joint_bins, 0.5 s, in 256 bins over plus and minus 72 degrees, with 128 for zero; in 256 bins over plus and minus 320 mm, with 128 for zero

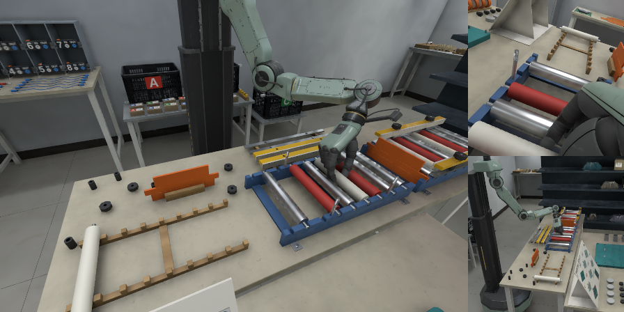R joints -28 25 72 -41 -101 124, 651 126 56, 34 -2 -94, -10 -99 -1, 12, tips 19 35 148, 20 79 150, 8 54 76, -13 52 67. Torso joints 720. Base. Camera 937 -402 487, -71 38 -59, 46 89 2

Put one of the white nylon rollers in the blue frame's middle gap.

128 128 127 128 128 128 30 127 116 132 126 140 132 128 128 128 128 128 128 128 128 128 128
